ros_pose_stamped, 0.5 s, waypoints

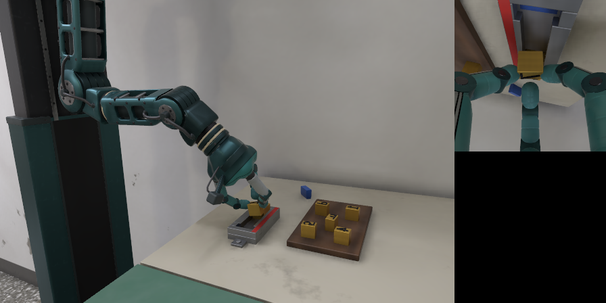R 360 153 882, 4 58 -81, -97 21 10, 15, tips 0 -21 152, 19 11 152, -4 3 145. Camera 745 -367 1129, -64 73 -22, 76 65 -4
pose: {position: {x: 0.3597, y: 0.1525, z: 0.8822}, orientation: {x: -0.589, y: 0.748, z: 0.226, w: 0.206}}
gripper: {position: 0.0153}
thumb: {thumb_x: 0.0000, thumb_y: -0.0214, thumb_z: 0.1518}
index: {index_x: 0.0185, index_y: 0.0107, index_z: 0.1516}
middle: {middle_x: -0.0044, middle_y: 0.0025, middle_z: 0.1454}

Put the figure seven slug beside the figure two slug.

pose: {position: {x: 0.3582, y: 0.1530, z: 0.8762}, orientation: {x: -0.583, y: 0.756, z: 0.244, w: 0.168}}
gripper: {position: 0.0009}
thumb: {thumb_x: 0.0000, thumb_y: -0.0101, thumb_z: 0.1470}
index: {index_x: 0.0056, index_y: 0.0029, index_z: 0.1453}
middle: {middle_x: -0.0042, middle_y: 0.0023, middle_z: 0.1453}
